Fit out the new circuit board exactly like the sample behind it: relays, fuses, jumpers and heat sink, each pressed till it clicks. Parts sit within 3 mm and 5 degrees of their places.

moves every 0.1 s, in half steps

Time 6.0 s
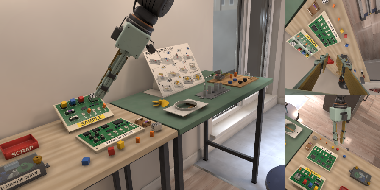C518 R462555440440580507505512401038e600417471

R427518413482516515500
R434516421485514513500
R441514431489510512500
R454510450492506509500
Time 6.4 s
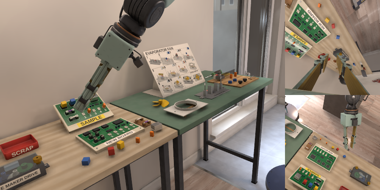C518 R450559422437577506493502400038e595433461

R467504469
R479500488
hold
hold
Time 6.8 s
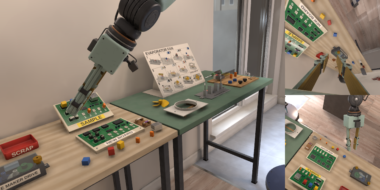C518 R446560417435576505492500400038e594439459

hold
hold
hold
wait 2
R499500503
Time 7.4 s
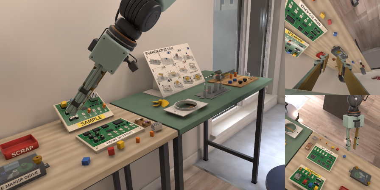C518 R446560417435576505493500400038e594438459

hold
hold
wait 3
R503500501 B501500500
R505500503 B503500500
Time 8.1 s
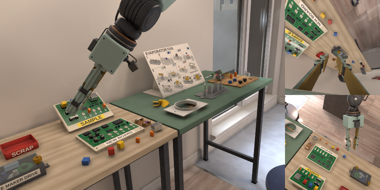C518 R446560418435576505493500400038e593438459

R506500504 B504500500
R506500506 B504500500
R507498508 B505500500
R509498508 B506500500
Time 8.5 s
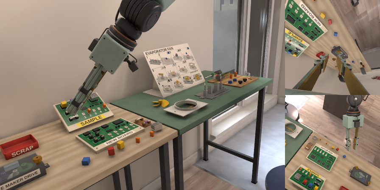C518 R446559418434575505493500400038e593436459

R511502507 B507500500
R512502511 B507500500
R513500513 B508500500
R515500512 B509500500
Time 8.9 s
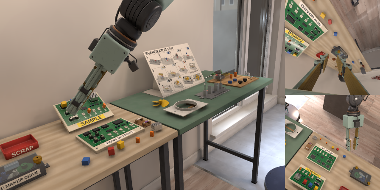C518 R446559418434575505493500400038e591434458

R515500512 B510500500
R517500513 B511500500
R518500517 B512500500
R518502517 B513500500
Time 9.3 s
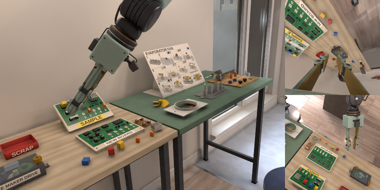C518 R446559418434575504493500400038e589430456

R520500516 B513500500
R521500518 B513500500
R523500520 B514500500
R523502520 B515500500
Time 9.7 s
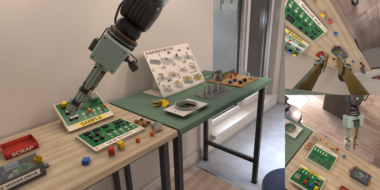C518 R446559418434575504493499400038e587425454

R523502520 B515500500
R524498522 B516500500
R526498521 B516500500
R526502521 B517500500
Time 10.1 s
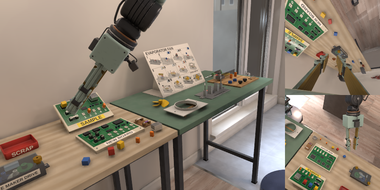C518 R446559418434575504493500400038e584420452

R527502523 B517500500
R527500523 B517500500
R528502522 B517500500
R528502522 B518500500
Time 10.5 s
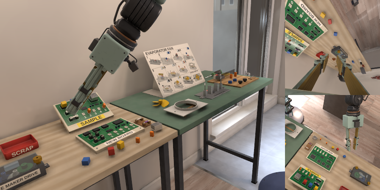C518 R446559418434575504493499400038e580416450

R529500524 B518500500
R530500526 B518500500
R530502526 B518500500
R527502525 B518500500
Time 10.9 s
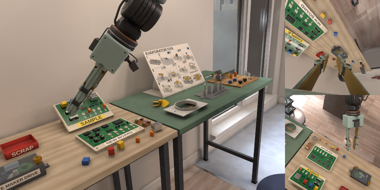C518 R446559418434575504493499400038e577411447

R527502525 B518500501
R530500526 B518500501
R529502524 B518500500
R529502524 B518500500
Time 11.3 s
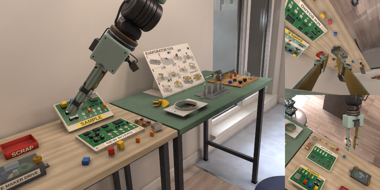C518 R446560418434575504493500400038e573407445

R528500522 B518500500
R528500522 B518500500
R527504523 B517500500
R525502523 B517500500
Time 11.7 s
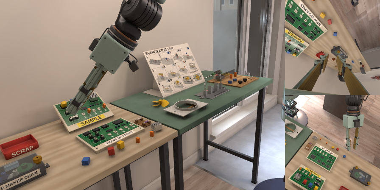C518 R446560418434575504493500400038e570404442

R527500523 B516500500
R524500522 B516500500
R524502522 B516500500
R524502522 B515500500
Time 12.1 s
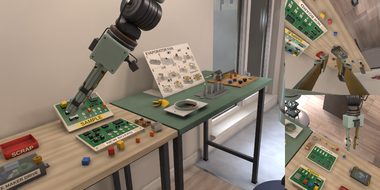C518 R446559418434575504493500400038e566400440

R523502520 B514500500
R523500520 B514500500
R520500516 B514500500
R518502515 B513500500
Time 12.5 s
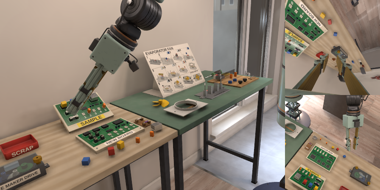C518 R446559418434575504493500400038e563398438

R520502516 B512500500
R518500515 B511500500
R517500513 B510500500
R515502514 B510500500
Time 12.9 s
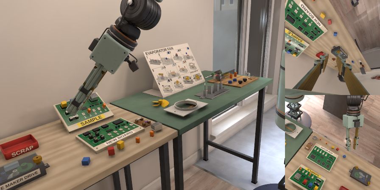C518 R446559418434575504493500400038e561396436

R515500512 B509500500
R512500511 B508500500
R511500509 B507500500
R509500509 B506500500
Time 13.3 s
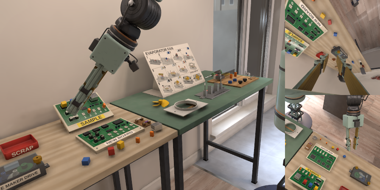C518 R446559418435575504493500400038e559395435

R507500508 B506500500
R506500506 B505500500
R506500504 B504500500
R506502504 B503500500
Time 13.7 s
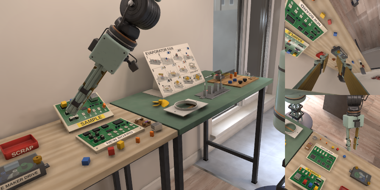C518 R446560417435576504493500400038e558394435

hold
hold
hold
hold
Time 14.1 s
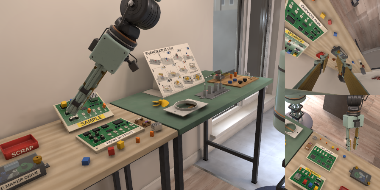C518 R446560418435576505493500400038e557394434

R500500500500504500500
R500500500500508500500
R500500500500516500500
R500500500500524500500
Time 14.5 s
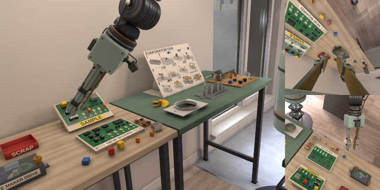C518 R446560418435576509485499401038e558394433

R499500498500530500500
R499500498503534501500
R501500502503538501500
R500500500502540499500
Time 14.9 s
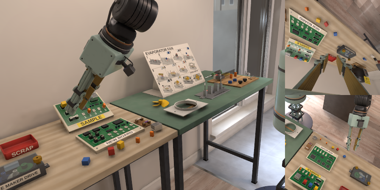C518 R446559418439576525461499408038e558397426

R501500502502538499500
R500502500502538499500
R502500499503538501500
R500500500503538501500
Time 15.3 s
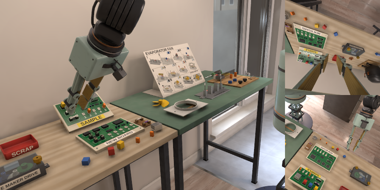C518 R446560418449576540438500422038e556403418

R500500500503538501500
R500500500502538499500
R500502500500538500500
R500500500501538502500
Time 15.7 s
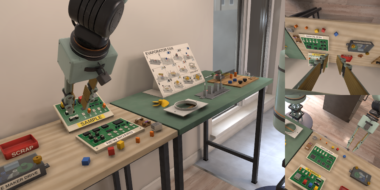C518 R446559418462576553419500442038e553411413

R500500500503538501500
R500502500503536501500
R500502500502536499500
R501500502502538499500
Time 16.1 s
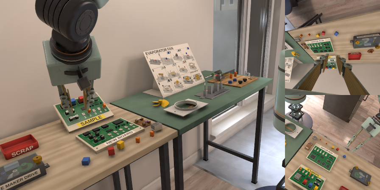C518 R446559418478576561406500466038e547421410

R500500500503538501500
R501502502503536501500
R500502500501536502500
R498502501500534500500
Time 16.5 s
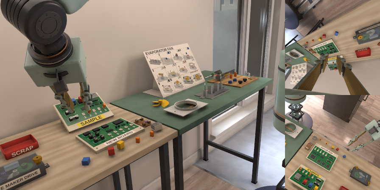C518 R447559417495576565400500492038e541432409

R494500494502528499500
R491498486502520499500
R491498480
R490496482
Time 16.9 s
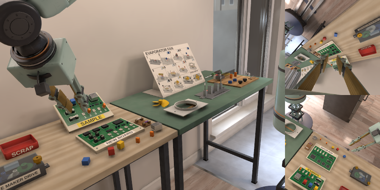C518 R445559414504576565400501504038e537442408

R494498489
hold
hold
hold
hold
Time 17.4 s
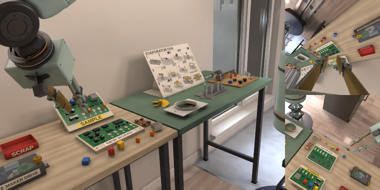C518 R445559413503576565400500504038e537444407

R500502500
R500512500e500512500
R500526500e500526500
R500540500e500540500
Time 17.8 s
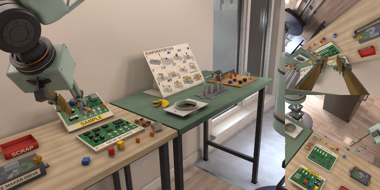C518 R445563413503576565400500504038e537446407

R498548501e499548498
R500554500e497552499
R500554500e499550498
R500546500e499546498
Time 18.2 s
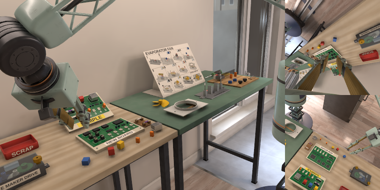C518 R445574413503575566400500504038e536456407

R500542500e500542500
R500542500e500542500
R500544500e500544500
R500542500e500542500
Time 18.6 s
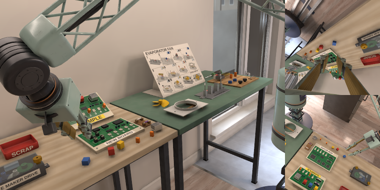C518 R444583413503576566400500504038e536466407

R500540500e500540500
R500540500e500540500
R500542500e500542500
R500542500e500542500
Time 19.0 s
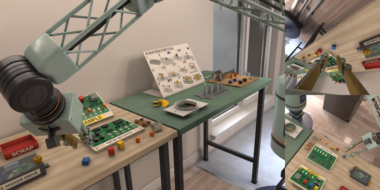C518 R445591413503576565400500504038e536474407

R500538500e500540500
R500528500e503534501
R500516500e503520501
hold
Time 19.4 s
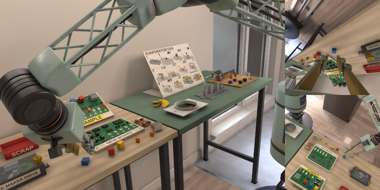C518 R445596413503575566400500504038e537481407

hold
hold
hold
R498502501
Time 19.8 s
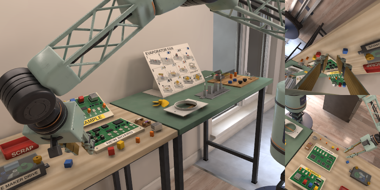C518 R444596413503576565400500504038e537481407

R491508499
R485518499
R485536501501502502500
R492546501
